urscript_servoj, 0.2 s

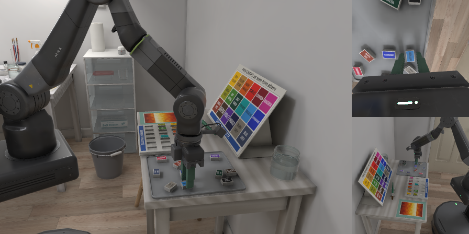R joints 44 49 83 0 48 -28, 394 -415 829, 0 0 -100, -28 -96 0, 28. Torso joints 431. Base. Camera 2 -936 1292, 51 77 -39, 83 -55 2
servoj([0.7700, 0.8550, 1.4465, 0.0036, 0.8357, -0.4928])
rq_move(189)
set_torso([0.431])
set_base([0.000, 0.000, 0.0000])

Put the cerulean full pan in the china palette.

servoj([0.7702, 0.8639, 1.4480, 0.0040, 0.8242, -0.4936])
set_base([0.000, 0.000, -0.0001])
